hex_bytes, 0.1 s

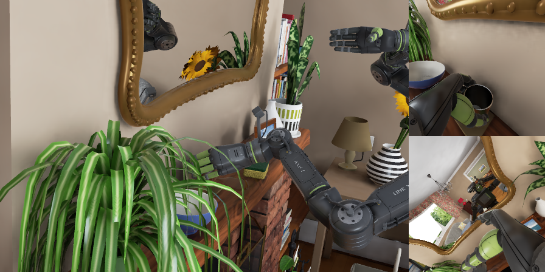R 421 141 1516, -75 8 -65, -65 3 76, 96, tips 15 -12 123, 21 106 124, 4 106 125, -13 107 122, -28 104 102. L 44 507 1377, -54 64 55, 78 14 60, 67, tips 16 -7 125, 21 -90 125, 4 -89 125, -13 -85 122, -27 -85 109. Camera 581, 3 29 96, 100 -9 0

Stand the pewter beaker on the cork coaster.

8008008008008008000008008008008008008008008008008008008008008008008008008008008008002D57F58488008007D07FD8007CE7FB8007B78007FF7C67F3
